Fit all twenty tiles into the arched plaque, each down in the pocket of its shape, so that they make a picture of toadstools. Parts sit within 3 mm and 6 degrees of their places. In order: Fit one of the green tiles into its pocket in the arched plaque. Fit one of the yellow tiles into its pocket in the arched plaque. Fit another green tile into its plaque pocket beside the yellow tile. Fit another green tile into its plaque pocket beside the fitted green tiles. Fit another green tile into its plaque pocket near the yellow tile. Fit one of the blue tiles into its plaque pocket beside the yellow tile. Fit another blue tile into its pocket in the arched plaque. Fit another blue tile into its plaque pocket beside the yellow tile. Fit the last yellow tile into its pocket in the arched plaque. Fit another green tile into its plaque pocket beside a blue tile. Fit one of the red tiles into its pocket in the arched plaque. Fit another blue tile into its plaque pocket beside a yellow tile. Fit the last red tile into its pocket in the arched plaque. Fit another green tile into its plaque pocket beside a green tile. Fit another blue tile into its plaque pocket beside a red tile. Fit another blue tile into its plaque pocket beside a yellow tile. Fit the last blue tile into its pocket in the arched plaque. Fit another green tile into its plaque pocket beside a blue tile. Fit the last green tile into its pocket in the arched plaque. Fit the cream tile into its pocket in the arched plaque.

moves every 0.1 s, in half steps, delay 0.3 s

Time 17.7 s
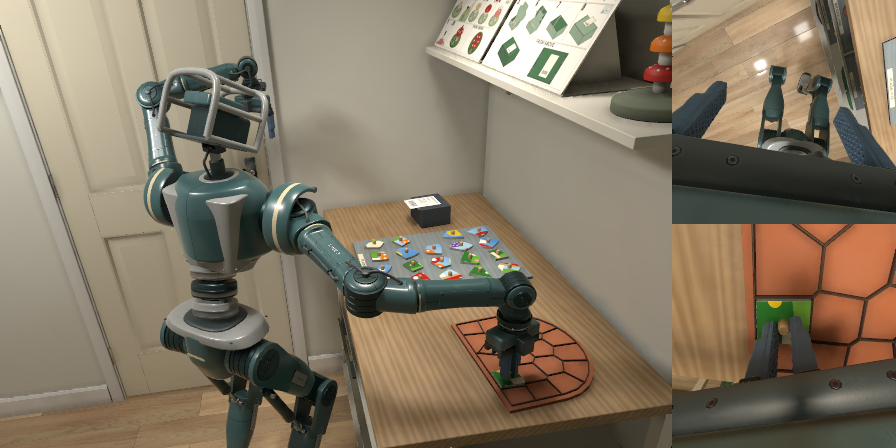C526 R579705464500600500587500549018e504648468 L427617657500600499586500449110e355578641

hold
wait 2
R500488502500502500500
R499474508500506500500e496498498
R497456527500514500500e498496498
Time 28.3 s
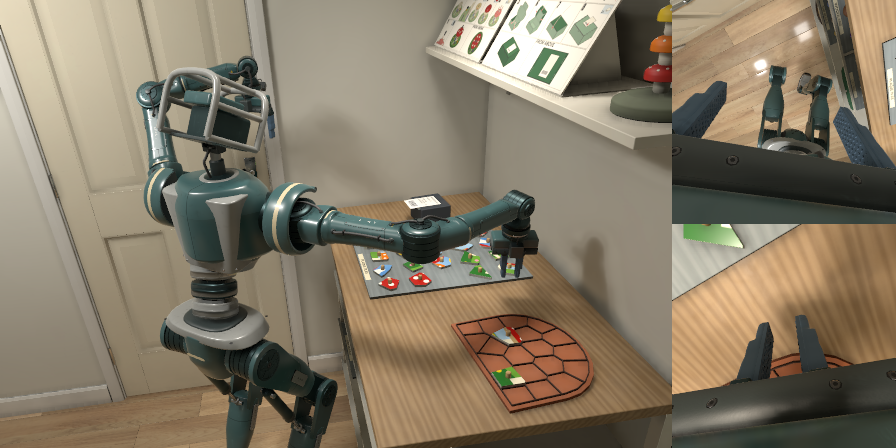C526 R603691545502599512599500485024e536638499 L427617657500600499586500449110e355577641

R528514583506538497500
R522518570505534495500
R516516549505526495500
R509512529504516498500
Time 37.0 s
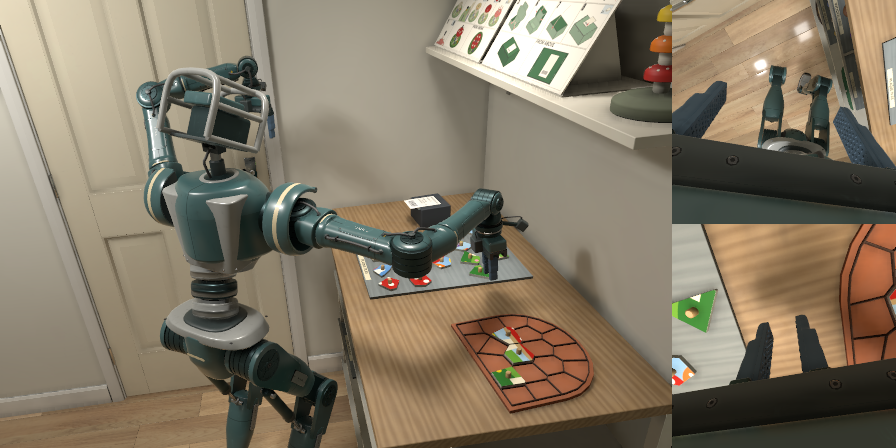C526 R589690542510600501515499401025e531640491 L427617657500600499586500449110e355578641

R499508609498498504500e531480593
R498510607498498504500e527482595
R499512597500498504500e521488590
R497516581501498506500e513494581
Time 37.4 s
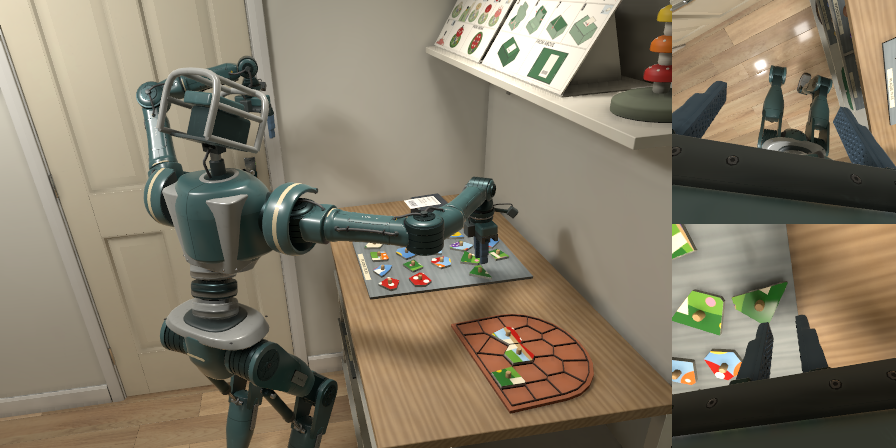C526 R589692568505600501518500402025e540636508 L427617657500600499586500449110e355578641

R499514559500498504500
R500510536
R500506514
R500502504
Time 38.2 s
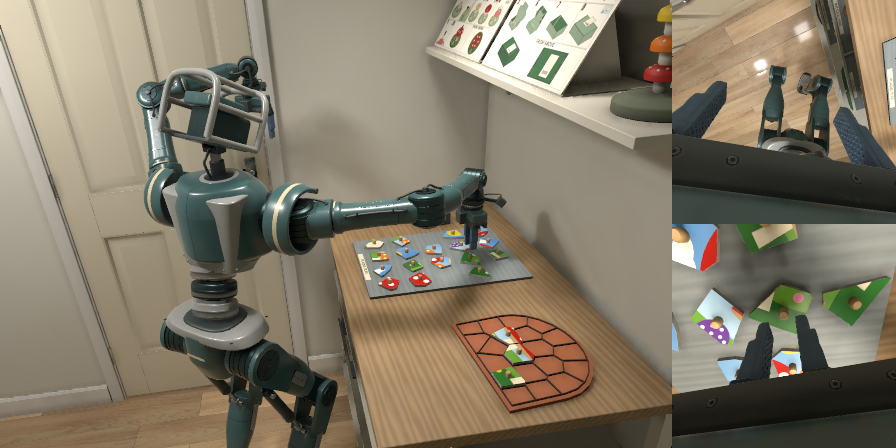C526 R588696593500600500520500402025e545634532 L427617657500600499586500449110e355578641

R500536500
R500538500
R500532500
R500520500
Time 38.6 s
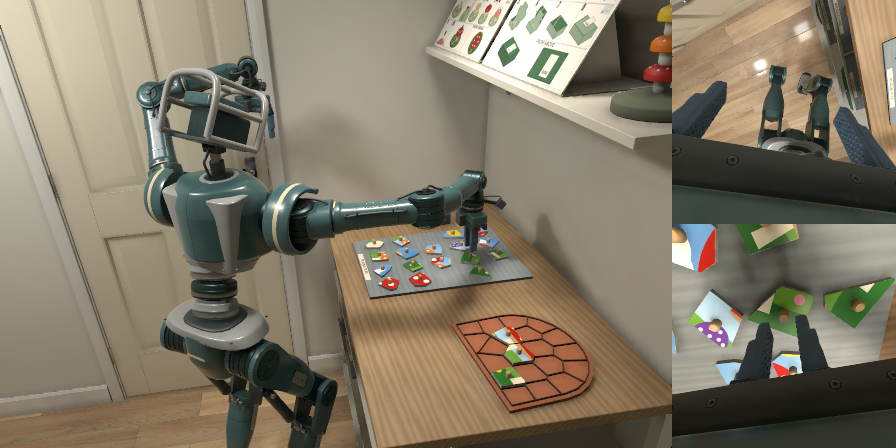C526 R588698593500600500520500402025e545634532 L427617657500600499586500449110e355578641

R500512500
hold
R500502500
R500500500500500500475
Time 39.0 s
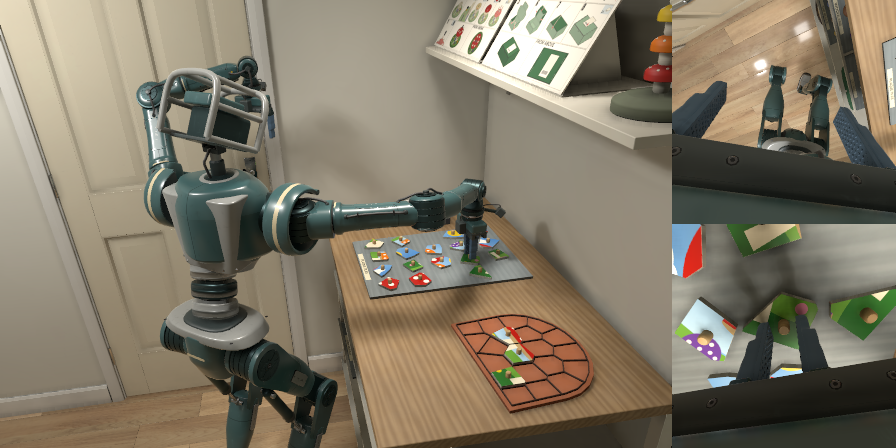C526 R588704593500600500520500402025e545636533 L427617657500600499586500449110e355578641

hold
R500500500
hold
hold
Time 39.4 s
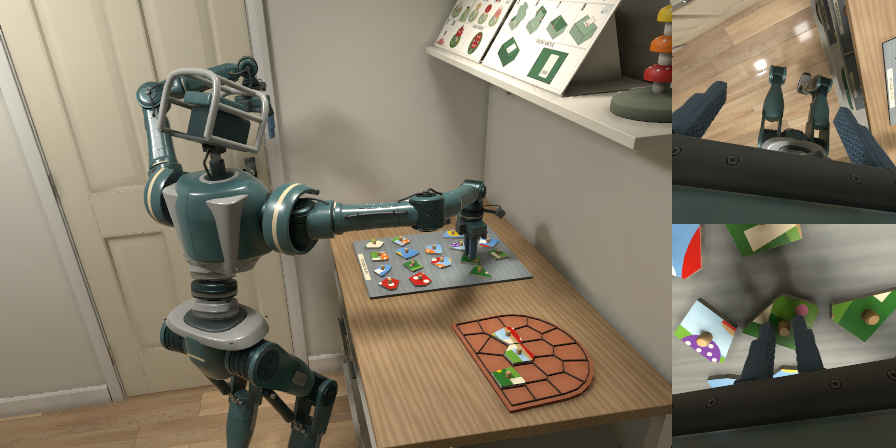C526 R588705593500600500520500402015e545637533 L427617657500600499586500449110e355578641

hold
R500488498
R499474492500498500500
R497458474500494500500
R494450450500490500500
R491454425500488502500
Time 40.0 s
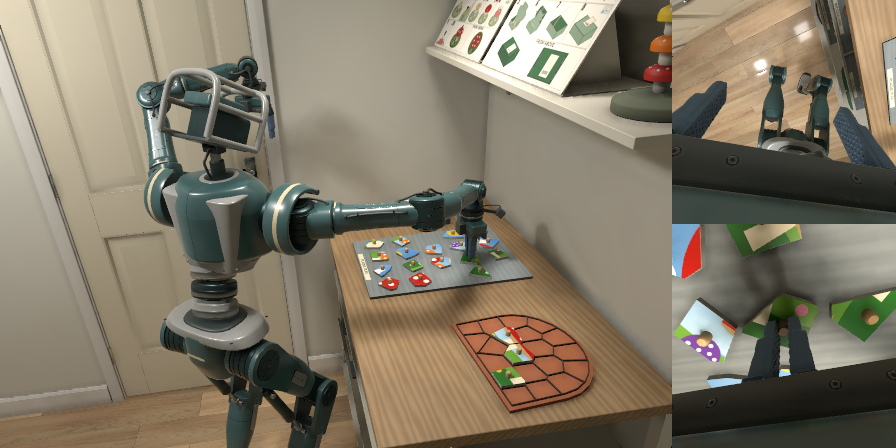C526 R588704593500600500520500402010e545636533 L427617657500600499586500449110e355578641

R489464409500486502500
R488476399498486500500
R488482397498484500500
R488488397500484502500
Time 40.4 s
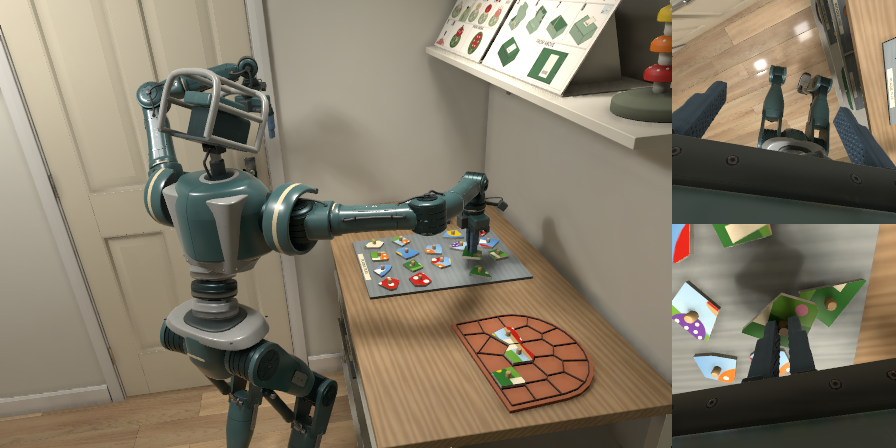C526 R587695584500600500526500403010e544634522 L427617657500600499586500449110e355578641

R488492397500484502500
R486496395498486500500
R488496395498486500500
R488500397500484502500e452528437
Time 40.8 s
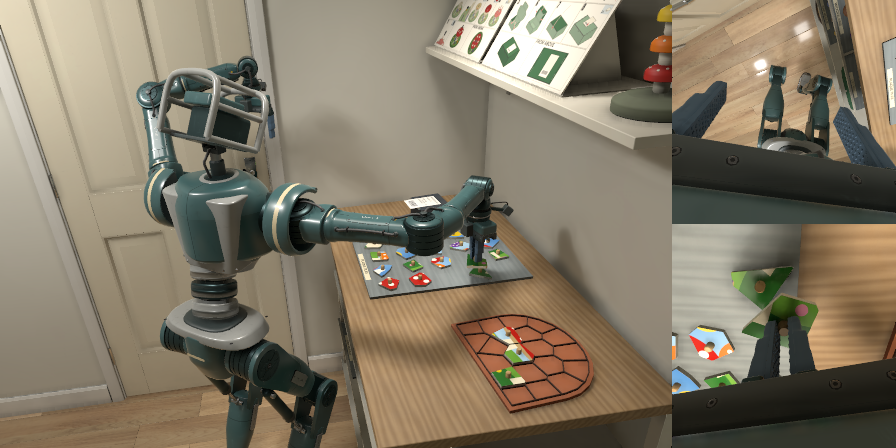C526 R585691562500600500537500407010e538637503 L427617657500600499586500449110e355578641

R488502397500484502500e451530441
R486502397500486500500
R488502395498486500500
R488504395498484500500
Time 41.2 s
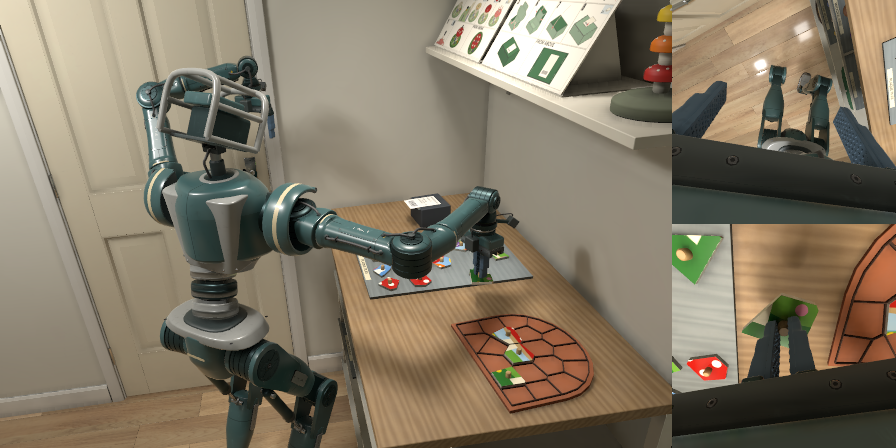C526 R582690540500600500547500412010e529642488 L427617657500600499586500449110e355578641

R488506395500484500500e447514458
R488506395500484500500e449516464
R488506397500484502500e456512471
R488510397498484502500e457504473
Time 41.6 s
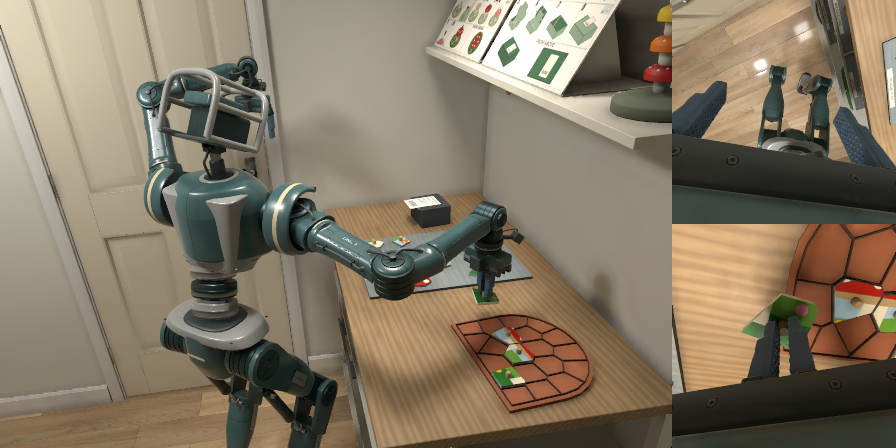C526 R580691518500600500556500417010e518646477 L427617657500600499586500449110e355578641

R488514399498486500500e459506477
R489516407500486500500
R491518423500486500500
R494516446498490500500
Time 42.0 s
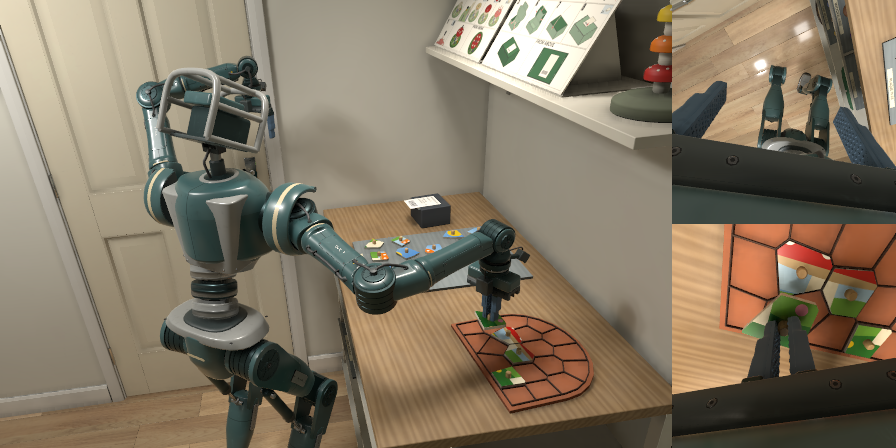C526 R577692496500600500565501424010e508648470 L427617657500600499586500449110e355578641

R496512468498494500500
R498506484
hold
hold
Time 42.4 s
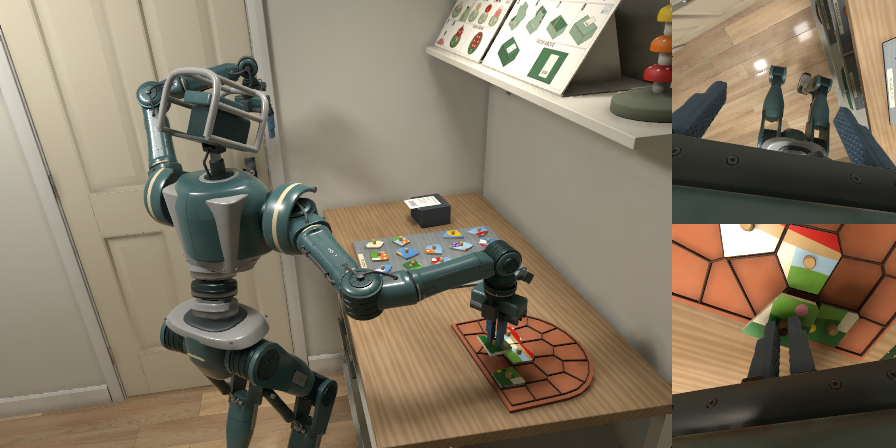C526 R575696480500600500572500431010e502648467 L427617657500600499586500449110e355577641

R500500502
R500504502
R500518502500498500500
R502534502e498516502
R502534502
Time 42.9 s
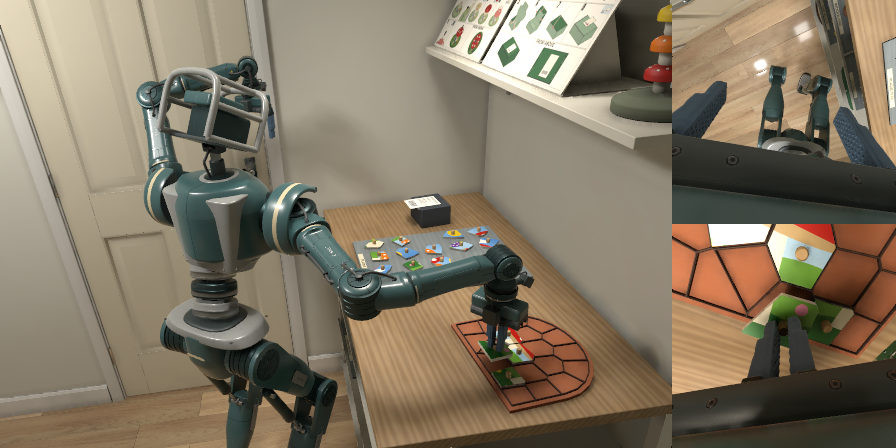C526 R575697478500600500573500431010e501648466 L427617657500600499586500449110e355577641

R500526502
R498520500
R500516500
R500510500
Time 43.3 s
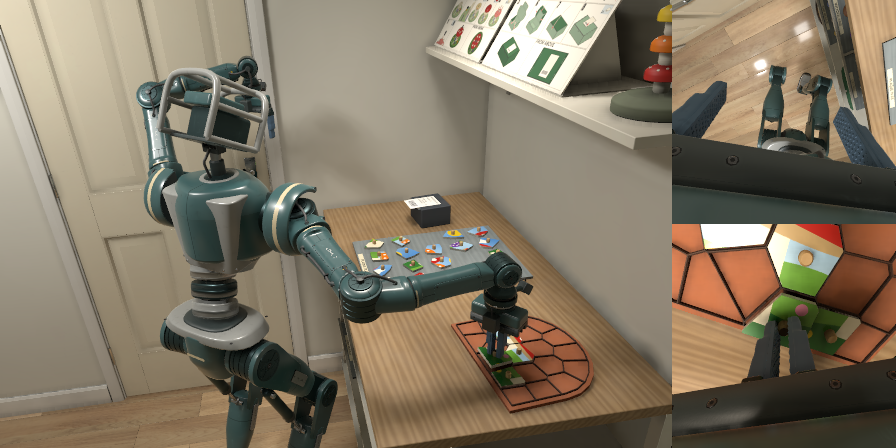C526 R575702478500600500573500432010e501651467 L427617657500600499586500449110e355578641

hold
hold
R500502500500500500514
hold
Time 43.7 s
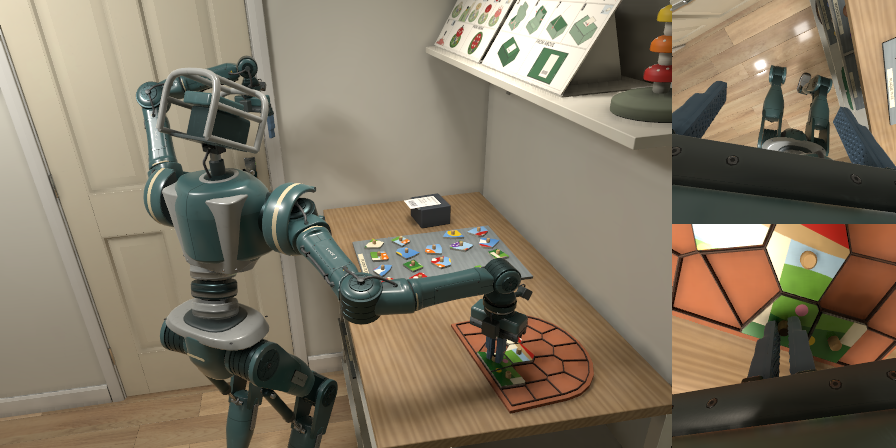C526 R575705478500600500573500432010e501651467 L427617657500600499586500449110e355578641

R500500500
R500498500
hold
hold
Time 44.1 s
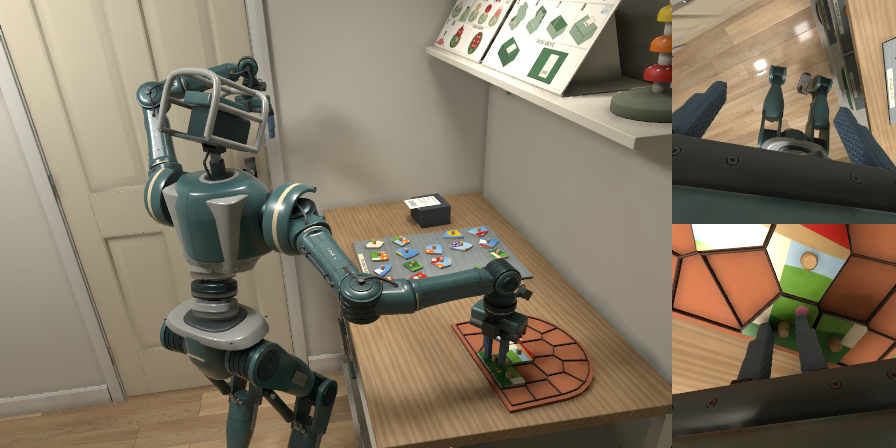C526 R575706478500600500573500432024e501651467 L427617657500600499586500449110e355578641

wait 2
R500486502
R503472510502500498500
R509458529502502498500
R516452552504504498500e521494510
R523456578504506496500e532498516
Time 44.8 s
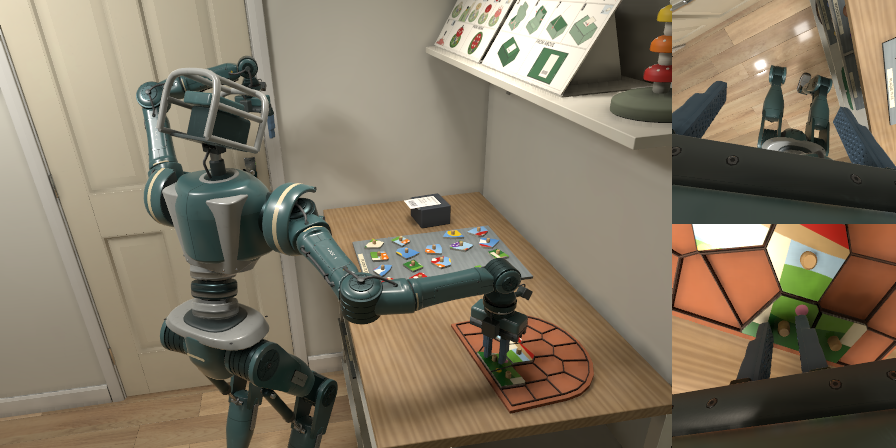C526 R575704478500600500573500432024e501651467 L427617657500600499586500449110e355578641

R527466594505506495500e539498522
R530476603505506495500e545494527
R530484605505506495500e548494531
R531490607505506493500e550492534
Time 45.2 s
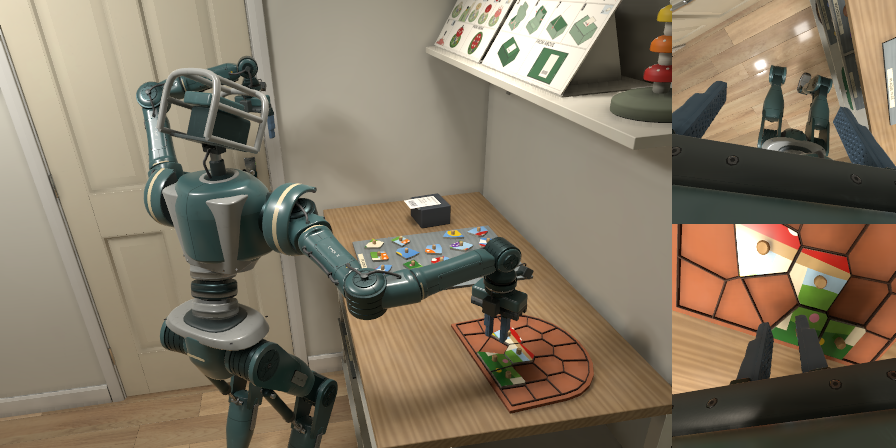C526 R578695488502600502571500430024e505649468 L427617657500600499586500449110e355578641

R531492607505506493500e549490537
R530494605505506495500e549488541
R530498605505506495500
R530500605505508493500
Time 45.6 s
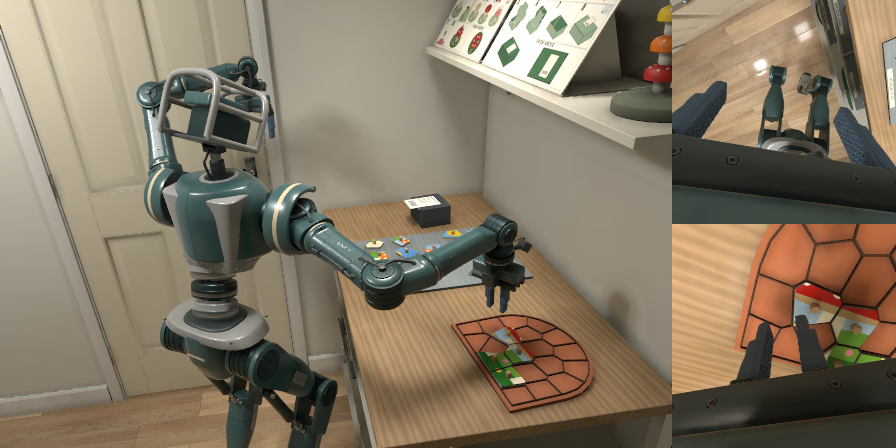C526 R585691510506600505568500427024e515648475 L427617657500600499586500449110e355578641

R530502605503508494500
R530502605503506494500
R530504605505506495500
R530504605505506493500
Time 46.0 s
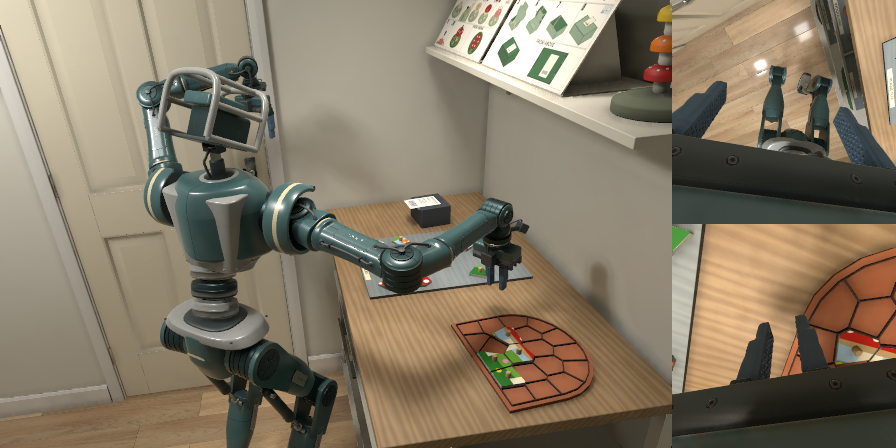C526 R591690533510599508565500424024e525644484 L427617657500600499586500449110e355577641

R532504605505506493500
R530506605505506493500
R530506605505506493500
R530508605505506493500
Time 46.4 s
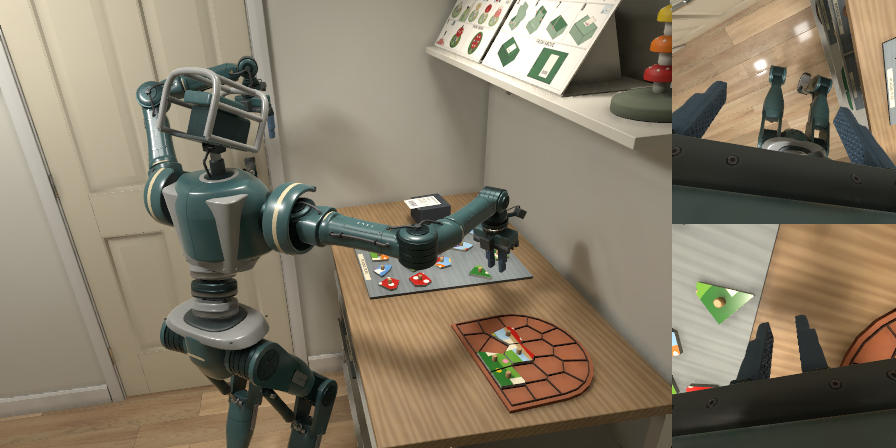C526 R597691555514598510561500421024e535638497 L427617657500600499586500449110e355577641

R532510603505506493500e523482594
R529514593503506494500
R525512580503506494500
R514514555504504496500
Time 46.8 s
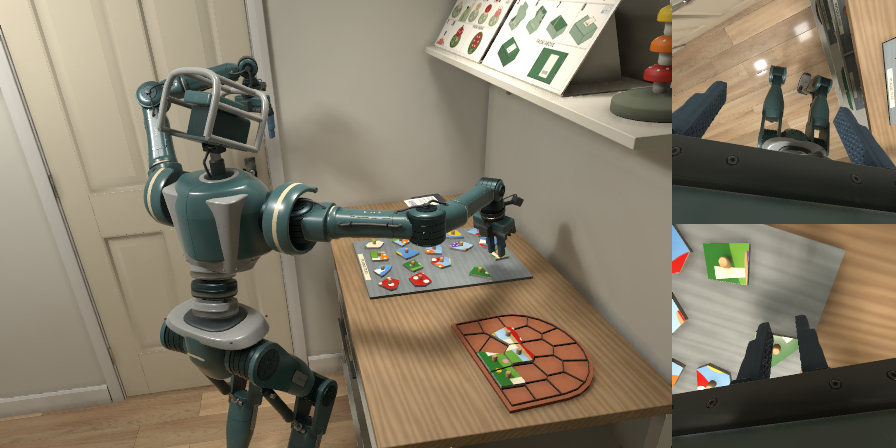C526 R604692577518597513557500418024e542635515 L427617657500600499586500449110e355577641

R510510533502502496500
R506504513
hold
hold
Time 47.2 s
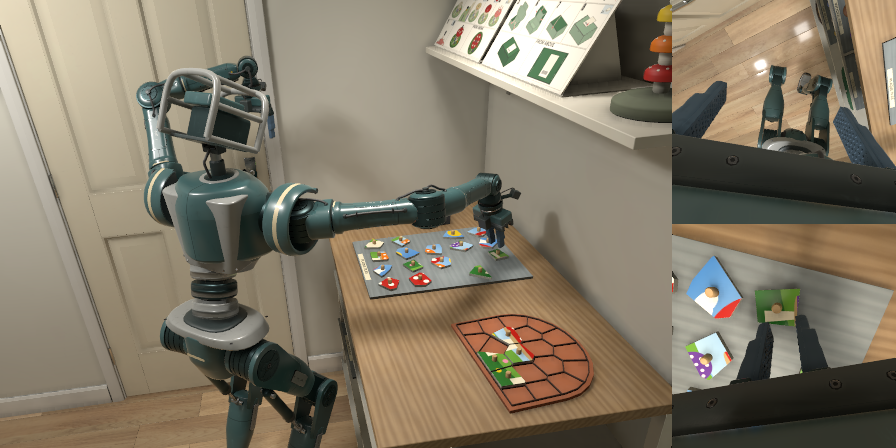C526 R608695594522596514554500416024e545634532 L427617657500600499586500449110e355578641

hold
R500500500
R500504500
R506518503
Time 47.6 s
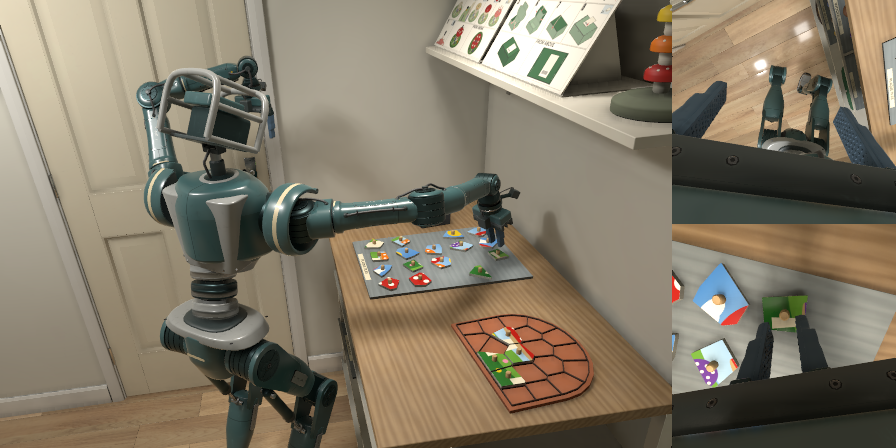C526 R609696596523596514553500415024e545634534 L427617657500600499586500449110e355578641

R511534505
R511536507
R507530505
R504520504
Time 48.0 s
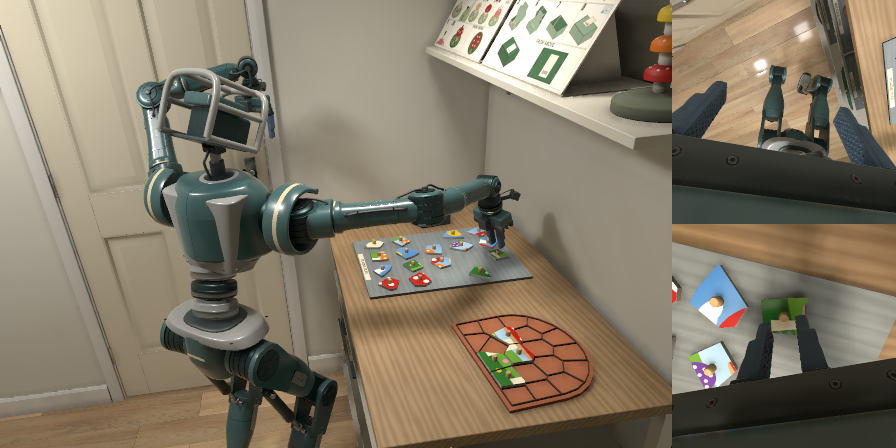C526 R610698596523596514553500416024e545634534 L427617657500600499586500449110e355578641

R502512502
hold
hold
R500500500502500500476
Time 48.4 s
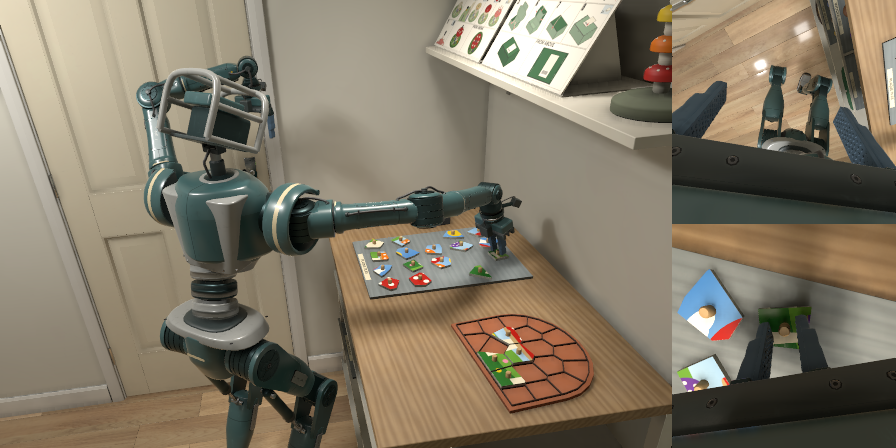C526 R611704597523596514553500415024e545637538 L427617657500600499586500449110e355578641

hold
R500500500500500500500
R500500500
hold
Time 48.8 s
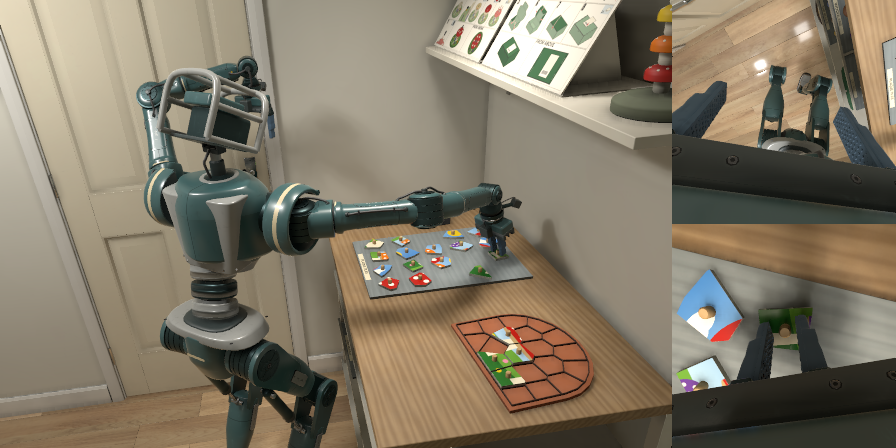C526 R611704597523596515553500415019e545637538 L427617657500600499586500449110e355578641

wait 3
R500490498
R497476494500496500500
R490460479500488500500
R479454458500478500500
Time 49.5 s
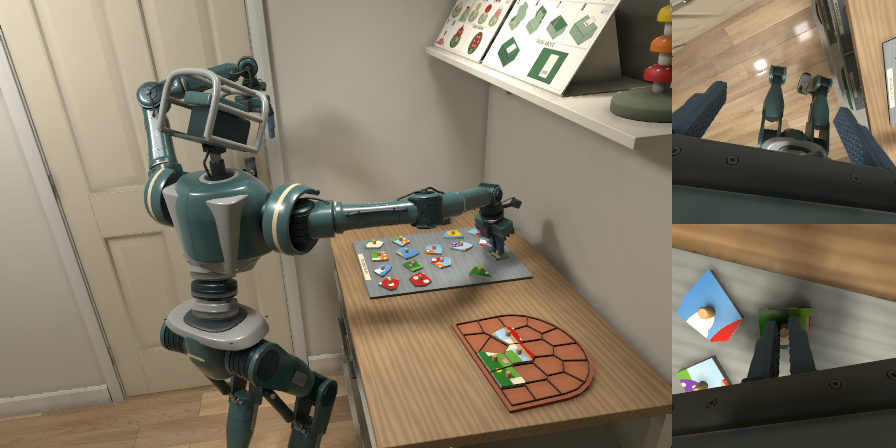C526 R611704597523596515553500415011e545637538 L427617657500600499586500449110e355578641

R469458437500470502500
R463466426500464502500
R460476418500462502500
R458484414500462502500
